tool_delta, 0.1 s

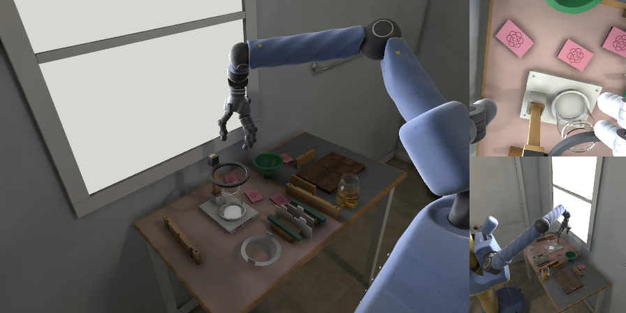R -37 624 1119, -9 98 -16, 77 -3 -63, 100, tips 0 -63 177, 15 59 179, -15 60 179. Base. Camera 880, -4 53 85, 100 7 0

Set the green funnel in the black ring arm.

R560510512500507489546t500473500i500525500m500527500 B500500500
